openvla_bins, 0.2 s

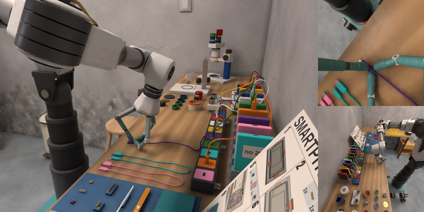R -90 141 820, -33 87 37, 94 35 0, 12, tips 0 -12 168, 11 6 167, -10 6 167. Base. Camera 409, -1 -93 -36

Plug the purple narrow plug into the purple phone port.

128 133 130 128 128 128 17 128 128 128 128 128 128 128 128 128 128 128 128
